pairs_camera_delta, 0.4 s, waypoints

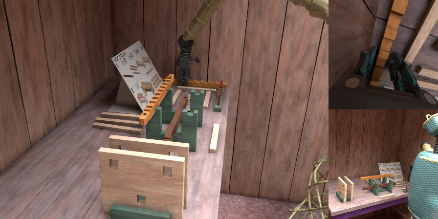R 119 -166 1857, -1 92 40, -24 39 -89, 45. Base. Camera 621, 0 -92 -40

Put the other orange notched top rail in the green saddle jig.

position x=+1 y=+5 z=+14 rotation rx=-0.4 ry=+0.0 rz=+0.0 | base forward=+0 left=+0 turn_left=+0.0
